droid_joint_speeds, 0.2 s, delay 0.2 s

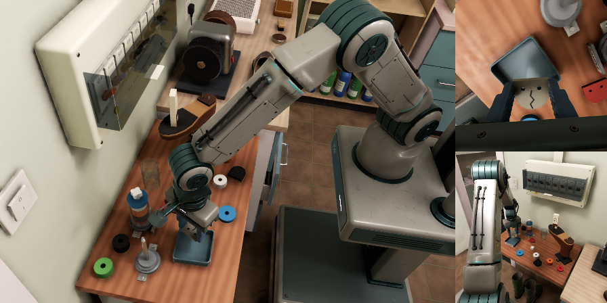R joints -33 42 -3 94 2 45 149, 531 286 76, 0 -1 -100, 87 -50 0, 44. Torso joints 412. Camera 445 702 790, 4 -69 -73, -99 -13 7

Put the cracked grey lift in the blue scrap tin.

[0.00, 0.02, 0.00, -0.01, 0.00, -0.02, 0.00, 0.69, 0.000]
